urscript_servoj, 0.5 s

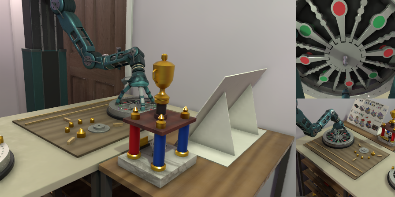R joints -11 29 78 -30 -80 -133, 585 42 50, 0 0 -100, -79 62 0, 148, tips 0 -98 146, 87 50 144, -91 53 143. Torso joints 662. Base. Camera 1260 -828 353, -56 79 -24, 81 59 5
servoj([-0.1916, 0.5117, 1.3642, -0.5192, -1.3990, -2.3243])
rq_move(0)
set_thumb([0.000, -0.098, 0.146])
set_index([0.087, 0.050, 0.144])
set_middle([-0.091, 0.053, 0.143])
set_torso([0.662])
set_base([0.000, 0.000, 0.0000])

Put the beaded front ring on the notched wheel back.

servoj([-0.1806, 0.5097, 1.3696, -0.5063, -1.3946, -2.3319])
set_thumb([0.000, -0.098, 0.145])
set_index([0.088, 0.050, 0.144])
set_middle([-0.101, 0.058, 0.132])
set_base([0.000, 0.000, -0.0001])
